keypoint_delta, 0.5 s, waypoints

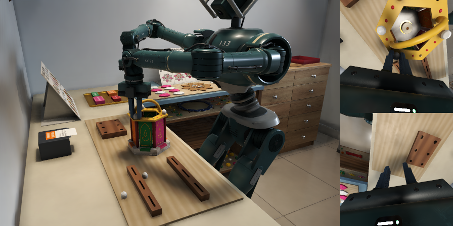R -183 302 1247, 1 100 0, -58 1 -81, 34. L -131 346 946, 0 100 -1, 96 0 -27, 16. Base. Camera 1294, 0 34 94, 100 1 0

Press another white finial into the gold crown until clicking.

R501500500498501499498500499 L500502500515501496486501504 B499500500
